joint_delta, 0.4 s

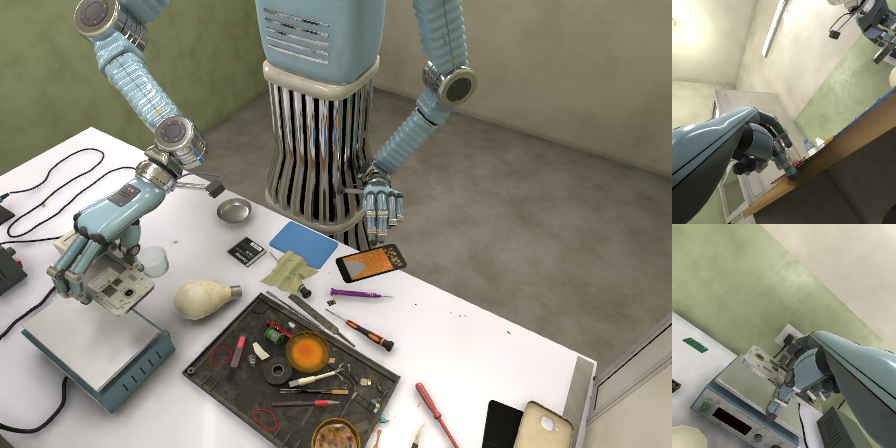R joints 55 27 -79 86 -11 -69 100, 618 -2 145, 30 1 -95, 95 -3 30, 75, tips 17 40 127, 25 132 128, 7 132 127, -10 64 58, -22 63 51. L joints -24 19 -45 67 -115 -94 145, 217 268 23, 71 42 -56, -49 -29 -83, 37, tips 16 -62 127, 26 -116 128, 7 -116 128, -10 -64 71, -21 -61 63. Torso joints 483. Camera 771 489 679, -60 -34 -72, -52 86 2

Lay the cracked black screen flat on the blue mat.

R500500500500500500500485t500506500i499493500m500493500r500500500l501499500 L507489498476502496508500t500500500i500500500m500500500r500500499l501500500
